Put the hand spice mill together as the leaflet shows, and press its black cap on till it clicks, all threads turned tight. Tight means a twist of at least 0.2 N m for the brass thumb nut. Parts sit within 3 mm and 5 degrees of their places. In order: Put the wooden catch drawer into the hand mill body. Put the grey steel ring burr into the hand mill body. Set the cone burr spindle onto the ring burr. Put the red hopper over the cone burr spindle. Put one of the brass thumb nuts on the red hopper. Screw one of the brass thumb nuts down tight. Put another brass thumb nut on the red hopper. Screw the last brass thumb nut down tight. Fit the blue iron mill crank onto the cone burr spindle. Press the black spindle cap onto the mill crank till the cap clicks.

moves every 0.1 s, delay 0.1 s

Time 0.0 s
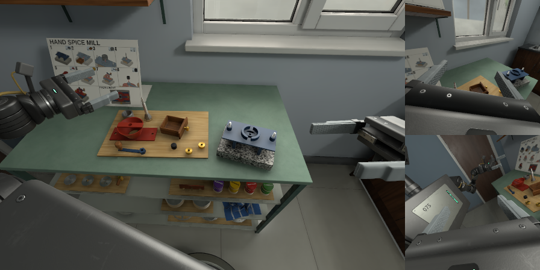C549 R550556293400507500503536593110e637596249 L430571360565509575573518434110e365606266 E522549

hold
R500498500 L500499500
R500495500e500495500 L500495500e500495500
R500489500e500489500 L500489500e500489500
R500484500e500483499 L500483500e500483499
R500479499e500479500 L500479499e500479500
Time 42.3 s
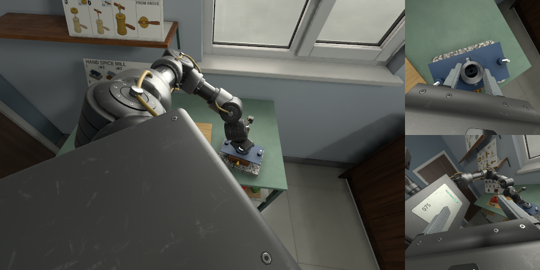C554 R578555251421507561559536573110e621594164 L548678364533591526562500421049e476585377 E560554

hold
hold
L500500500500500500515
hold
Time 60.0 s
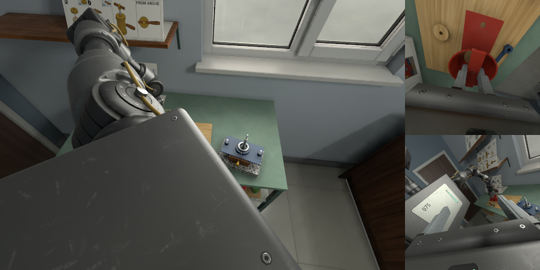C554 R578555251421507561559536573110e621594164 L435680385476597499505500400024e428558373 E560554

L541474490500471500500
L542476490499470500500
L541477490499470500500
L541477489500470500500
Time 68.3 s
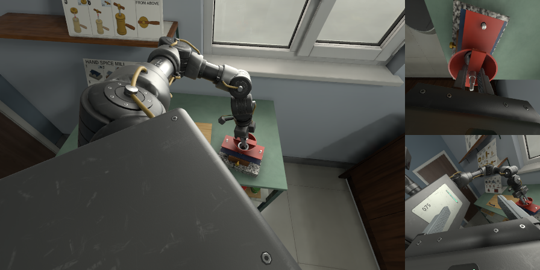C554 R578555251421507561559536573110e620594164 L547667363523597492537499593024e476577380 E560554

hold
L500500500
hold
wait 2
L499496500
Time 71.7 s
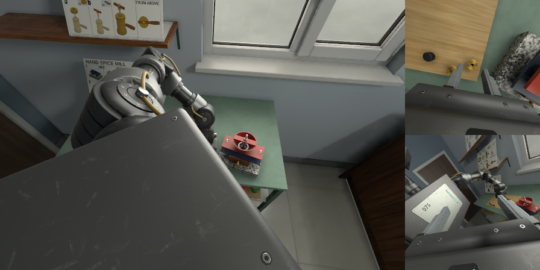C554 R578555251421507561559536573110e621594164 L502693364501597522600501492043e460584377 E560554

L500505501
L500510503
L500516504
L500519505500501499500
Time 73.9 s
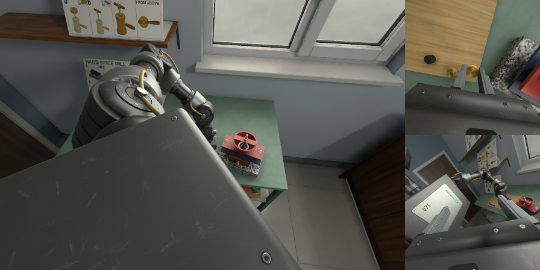C554 R578555251421507561559536573110e621594164 L502688366502597522600499492026e458581378 E560554

L523445506500494501500
L531448507500491501500
L537452508500489501500e541476508
L542455507501486501500e552468508
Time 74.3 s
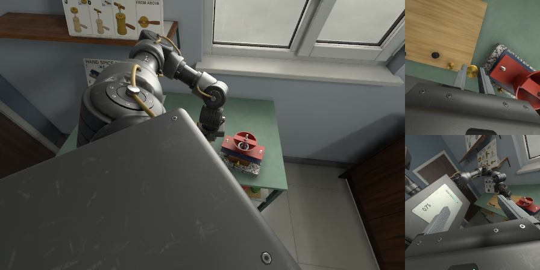C554 R578555251421507561559536573110e621594164 L509668368501598522600499499026e462573381 E560554

L545458505501485501500e558461505
L549461501500484501500e561458500
L553463497500482500500e566454493
Re500500500 L555467491500481500500e569452486
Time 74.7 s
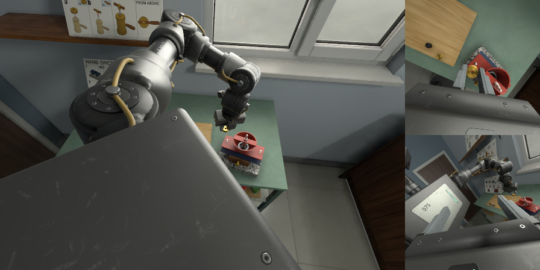C554 R578555251421507561559536573110e621594164 L526651370496598522598500519026e483559383 E560554

L557473486500480500500e570454478
L556486481500481501500e566474474
L553500477500482500500e559499472
L547518475500485500500
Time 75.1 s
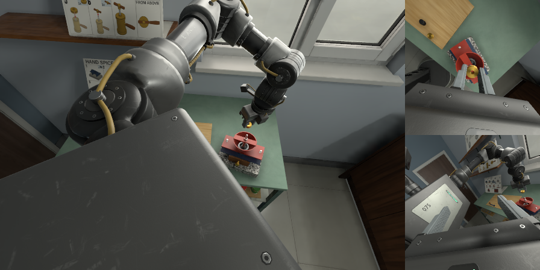C554 R578555251421507561559536573110e621594164 L548641366490597520590500543026e510543376 E560554

L538531478500488499500
L525538485500493499500
L514539491500496499500
L505538496
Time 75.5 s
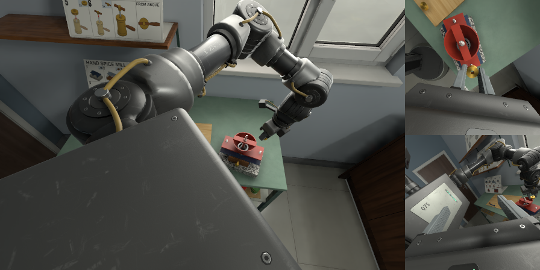C554 R578556251421507561559536573110e620595163 L564652357487597518581500558026e527553367 E560554

L501535499
L499530500
L500524500
L500515500
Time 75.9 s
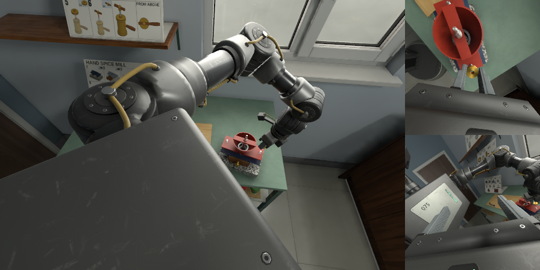C554 R578556251421507561559536573110e620595163 L565666356487597518580500559026e530563363 E560554

L500509500
hold
L499501500
hold
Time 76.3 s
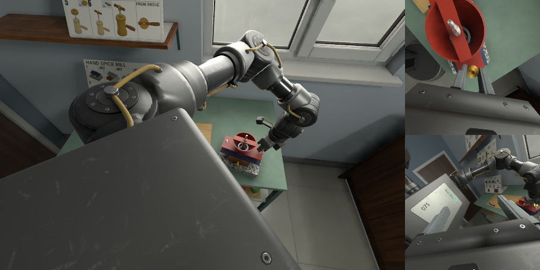C554 R578556251421507561559536573110e620595163 L565670357487598518581500559026e530566362 E560554

hold
L500501500
L499503500
L499505499
L499506499
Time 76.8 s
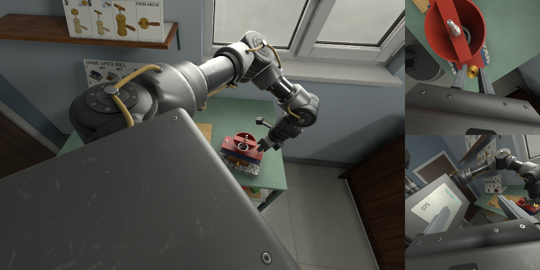C554 R578556251421507561559536573110e620595163 L565671357487598518581500559026e530566362 E560554

L500506499
L500506500
L500506500
L500506500
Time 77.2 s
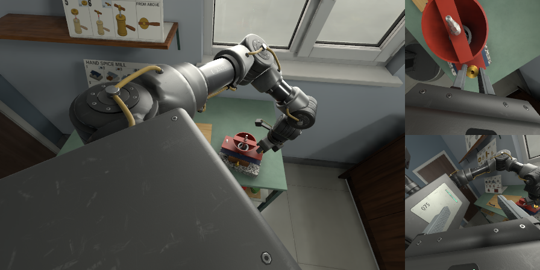C554 R578556251421507561559536573110e620595163 L565674356487598518581500559026e530568362 E560554

L500506500
L500504500
L500500500
hold
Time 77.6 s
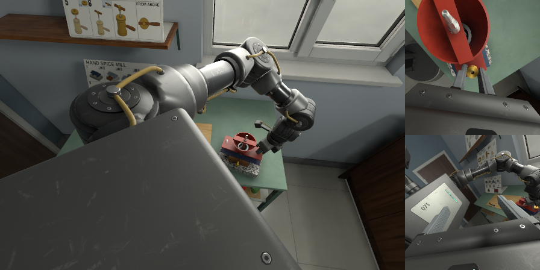C554 R578556251421507561559536573110e620595164 L565675357487598518581500559026e530570361 E560554

hold
hold
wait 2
L499500500500500500510
L499500500500500500505
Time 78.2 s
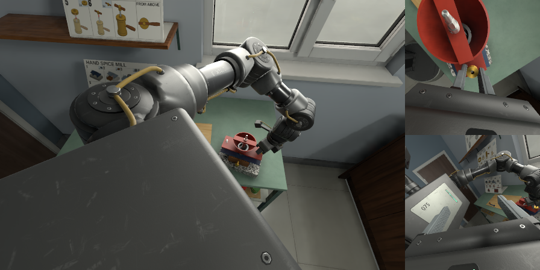C554 R578556251421507561559536573110e620595164 L565675356487598518581500559026e530570361 E560554

hold
hold
hold
hold
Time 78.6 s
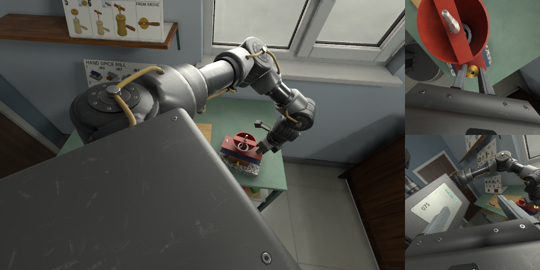C554 R578556251421507561559536573110e620595163 L565675356487598518581500559031e530570361 E560554

hold
L500500500501489499500
L500500500501473497500
L500500499501462495500
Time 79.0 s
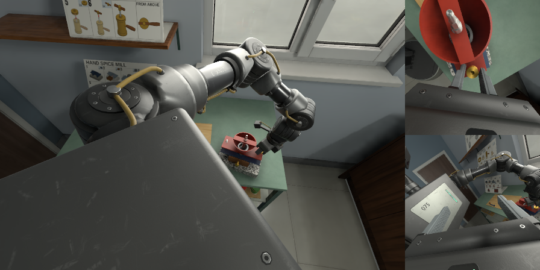C554 R578556251421507561559536573110e620595163 L565675356486597518575499566031e530570361 E560554

L500500499501458494500
L500501499501458495500
L500501500501458495500
L501501499501457495500e492506504
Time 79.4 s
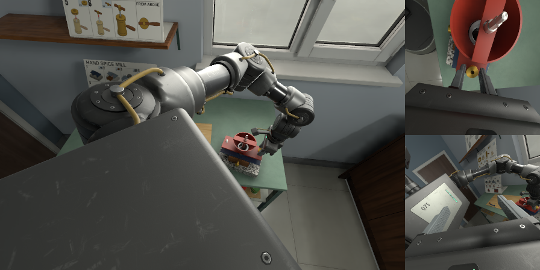C554 R578556251421507561559536573110e620595163 L565676356485598511528494596031e527574362 E560554

L501500499502458494500
L501500499502458494500
L500500500501459495491
L500500500499487497500
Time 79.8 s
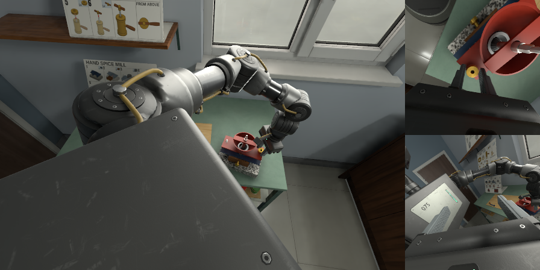C554 R578556251421507561559536573110e620595164 L565676356488599505471491595031e523576364 E560554

L500500500496526500500
L501500499494554502500e505488500
L500500500494563502500
L500500500494566502500
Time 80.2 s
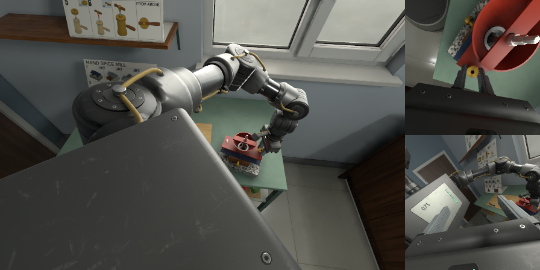C554 R578556251421507561559536573110e620595163 L565676356490599503505497600025e522576365 E560554

L500500500494566502496e508486499
L500500500494566503500
L500499500493564503510
L500500500496531502506
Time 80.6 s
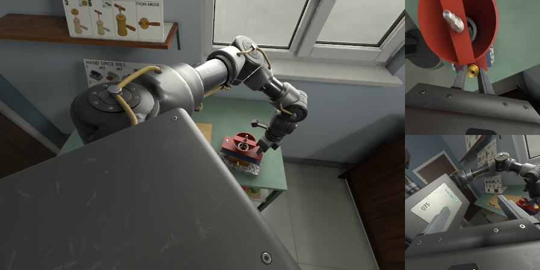C554 R578556251421507561559536573110e620595163 L565676356491599505580505560025e525571365 E560554

L500500500501484500500
L499500500505448499500e496510500
L499500500506435498500
L500500500506435498500
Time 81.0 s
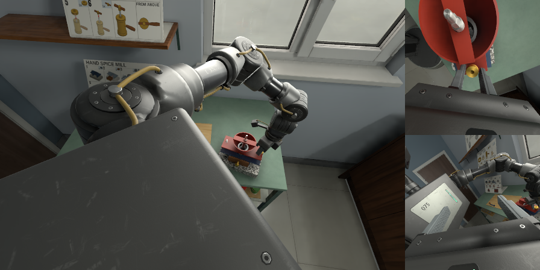C554 R578556251421507561559536573110e620595163 L565676356490599504564503577031e525571365 E560554

L500501500506435498500e495512500
L500500500507435498500
L500500500507436498491
L499500500503470499500
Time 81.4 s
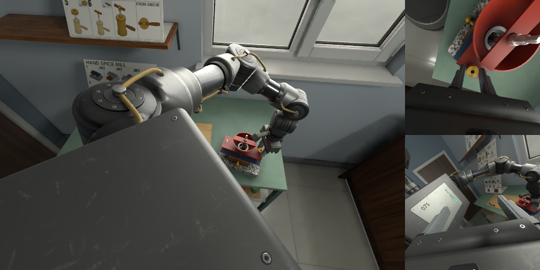C554 R578556251421507561559536573110e620595163 L565676356490599504482494598031e523576365 E560554

L499500500498517500500
L500500500495552501500
L500500500494563502500e508485500
L500499500494565503500
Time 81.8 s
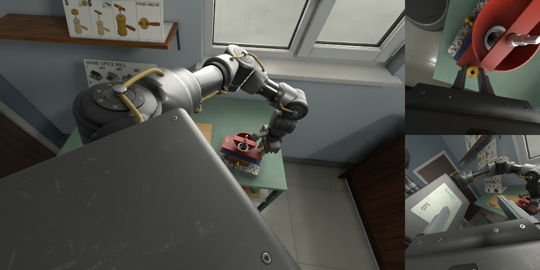C554 R578556251421507561559536573110e620595163 L565676356490599503506497600025e522577365 E560554

L500499500494566503496
L500499500494565503500
L500499500494564503510
L500499500497530501505e504492499
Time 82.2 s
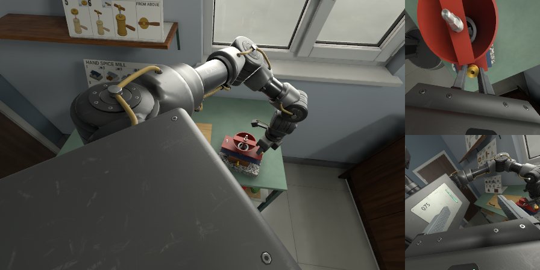C554 R578556251421507561559536573110e620595164 L565676356490599505580505559025e525571365 E560554

L500499500501483499500
L500500500504448498500
L499501500506437498500
L499500500506435498500e496512500
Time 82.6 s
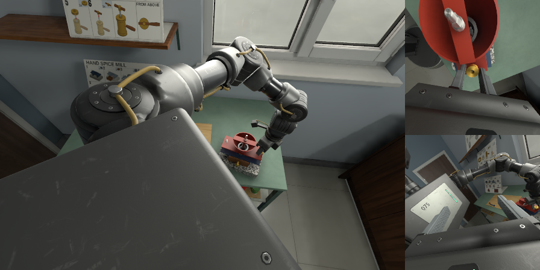C554 R578556251421507561559536573110e620595163 L565676356490599504564503577030e525571365 E560554

L500500500506434498500
L500500500506434498500
L500500500506436498491
L499500500503470499500
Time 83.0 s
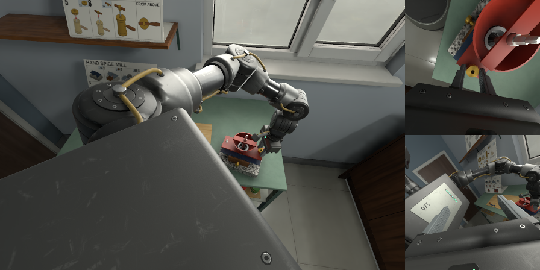C554 R578556251421507561559536573110e620595163 L565676356490599503482495598030e522576365 E560554

L500500500499517500500e501495501
L500500500495552502500
L500500500494563502500
L500500500496549502500
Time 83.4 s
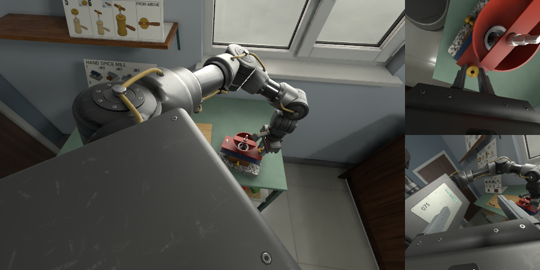C554 R578556251421507561559536573110e620595163 L566676356490599503505497600026e522576365 E560554

L500500500498525501500
hold
hold
L500500500497524501500e505493499
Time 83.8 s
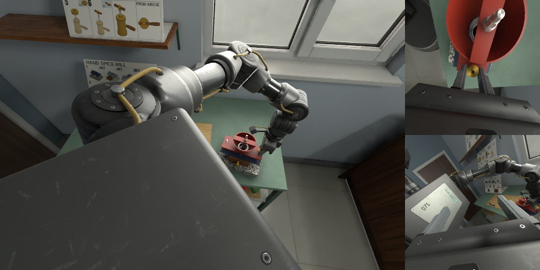C554 R578556251421507561559536573110e620595163 L565676356490599504537500593026e523574365 E560554

L500500500495548502500
L500500500494563503500
L500499500495557503510
L500499500498517501505
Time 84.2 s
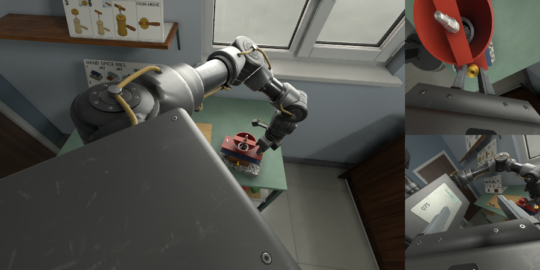C554 R578556251421507561559536573110e620595164 L566676356490599505584506554026e525571365 E560554

L500499500502471499500e498504501
L499500500505442498500
L499500500506436498500
L499500500506435498500
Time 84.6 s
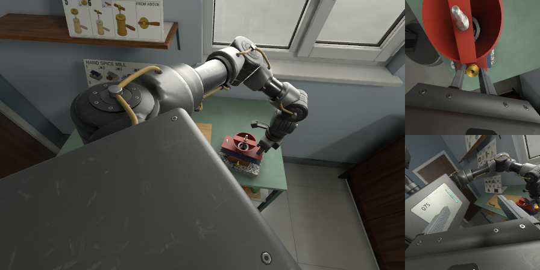C554 R578556251421507561559536573110e620595164 L565676356490599504559502581031e525571365 E560554

L500500500506435498500e494510500
L500501500506435498500
L500500500506443498491
L500500500502484499500
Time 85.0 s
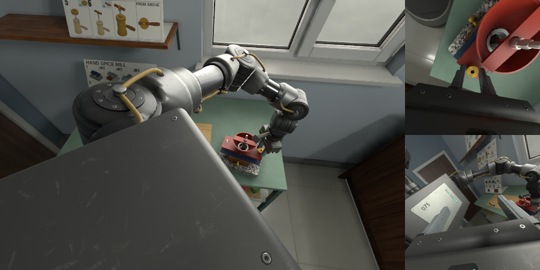C554 R578556251421507561559536573110e620595163 L565676356490599503476494597031e522576365 E560554

L500500500497529501500
L500500500494558502500
L500500499494564503500e508485499
L500499500494565502500
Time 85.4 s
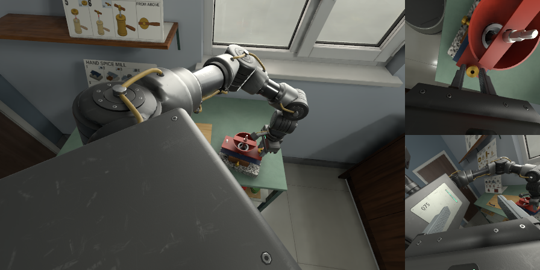C554 R578556251421507561559536573110e620595163 L565676356490599504513498599030e522576365 E560554

L500499500494565503500
L500499500494564503500
L500499500494557503505e509487497
L500499500498517501500
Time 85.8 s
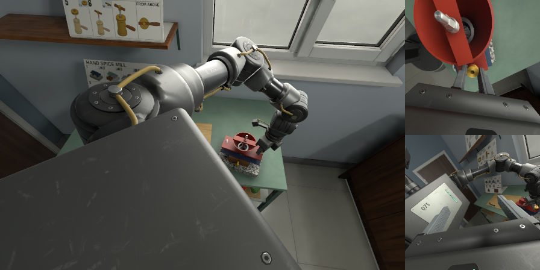C554 R578556251421507561559536573110e620595163 L565676356490599505584506555025e525571365 E560554

L500499500503471499500
L499500500505442498500
L499500501506435497500e493513502
L499501500506435497500
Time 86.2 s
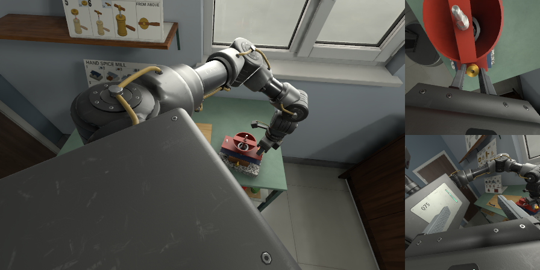C554 R578556251421507561559536573110e620595164 L565676356490599504559503581030e525572365 E560554

L500500500507435498500
L500500500506435498500
L500500500506442498491e494510500
L499500500502483499500
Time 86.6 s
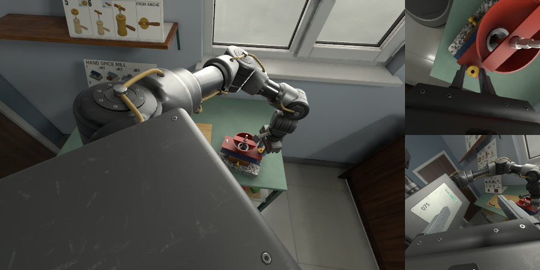C554 R578556251421507561559536573110e620595163 L565676356490599504476494597030e522577365 E560554

L500500500497530501500
L500500500494558502500
L500500500494565503500e508485499
L500500500494566503500
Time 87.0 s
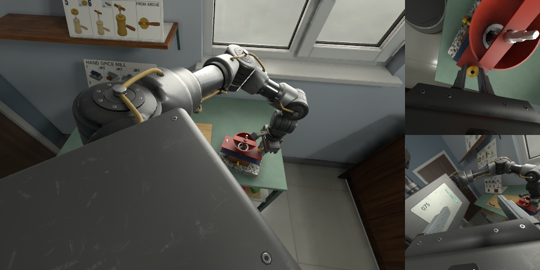C554 R578556251421507561559536573110e620595163 L565676356490599503512498599025e522576365 E560554

L500499500494566503500
L500499500494565503500
L500499500494556502510e507486499
L500499500498516501505
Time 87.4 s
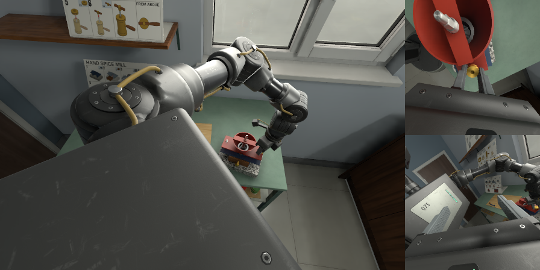C554 R578556251421507561559536573110e620595164 L565676356490599505584506554025e525571365 E560554

L500499500502471499500
L499500500505443498500
L499500501506436498500
L499500500506435498500e494512500
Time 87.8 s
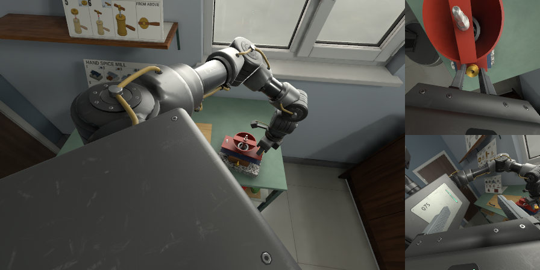C554 R578556251421507561559536573110e620595164 L565676356490599504559502581030e524571365 E560554

L500500500506435498500
L500500500507434497500
L500501499506443498491
L500500500501484499500
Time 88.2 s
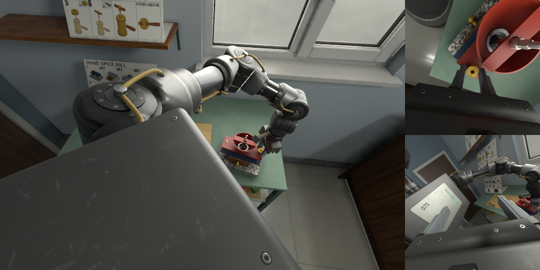C554 R578556251421507561559536573110e620595163 L565676356490599504476494597030e522577365 E560554

L500500500497529501500e505493500
L500500500494558502500
L500500500495561502500
L500499500497541502500
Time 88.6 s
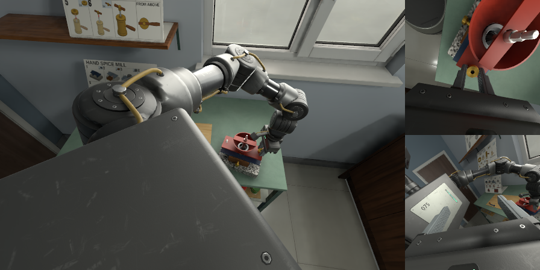C554 R578556251421507561559536573110e620595163 L565676356490599503512498599025e522576365 E560554

L500499500499519501500
hold
hold
hold
hold
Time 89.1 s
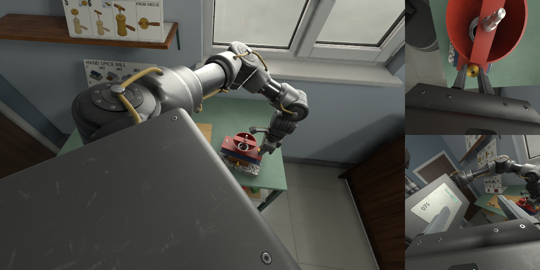C554 R578556251421507561559536573110e620595163 L565676356490599504537500593024e523574365 E560554

hold
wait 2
L500498500497524501500e504492500
L500498500495548502500
L500499500494563503500
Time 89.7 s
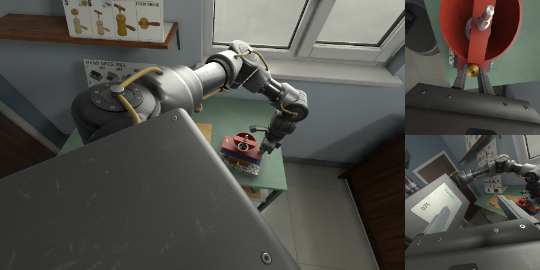C554 R578556251421507561559536573110e620595163 L565676356490599504554502584025e524573365 E560554

L500499500495557503510
L500499500498516501505e503494499
L500499500502471499500
L499499500505443498500
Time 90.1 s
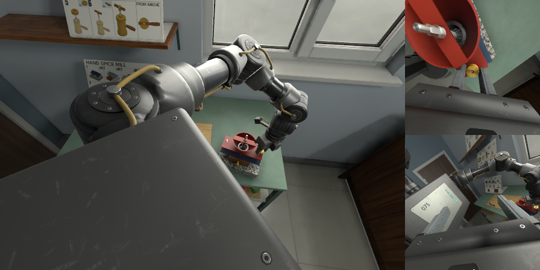C554 R578556251421507561559536573110e620595163 L566676356490599504586506550030e526570365 E560554

L499500500506436498500
L499500500506435498500e494512501
L500500500506434498500
L500500500507434497500
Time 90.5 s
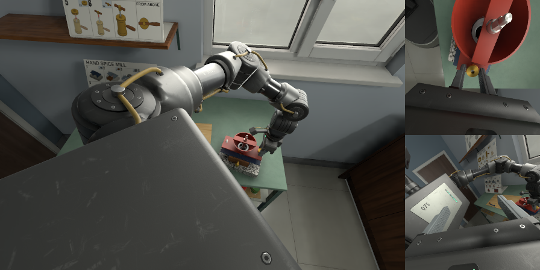C554 R578556251421507561559536573110e620595163 L565676356490599504519498598030e523574365 E560554

L500500500506443498491
L499500500502484499500
L500500500497530501500e504493500
L499500500494558502500
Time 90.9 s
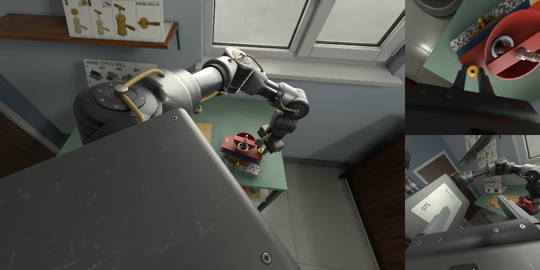C554 R578556251421507561559536573110e620595163 L566676356490599504471493595025e521578365 E560554

L499500500494565503500
L499500500494565503500e510486498
L499500500494565503500
L499500500493566503500
